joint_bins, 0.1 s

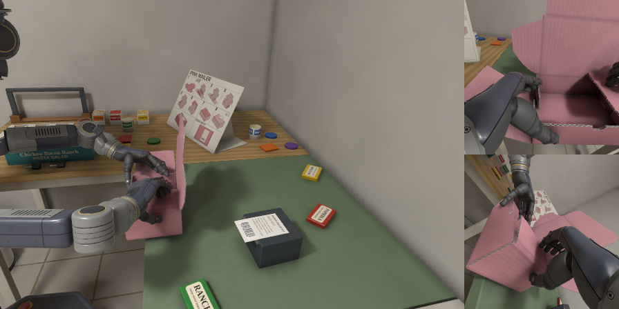R joints -25 11 35 84 65 -77 -109, 494 -37 95, 48 45 -75, -1 86 51, 54, tips 15 13 124, 21 83 126, 4 81 125, -13 81 121, -28 83 109. L joints 61 -25 -34 104 44 -48 -19, 446 139 62, 36 -62 -69, -92 -38 -13, 96, tips 14 12 122, 25 -107 124, 5 -105 125, -12 -107 122, -28 -104 103. Torso joints 621. Base. Camera 579 -648 554, 14 88 -45, 99 -14 4

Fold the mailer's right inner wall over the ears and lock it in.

127 127 128 128 128 131 126 143 128 128 128 128 128 128 128 128 128 128 128 128 128 128 128 128 128 128 128 128 128 128 231 128 128 128 129 128 129 128 128 128 128 128 128 128 128 128 128 128 128 128
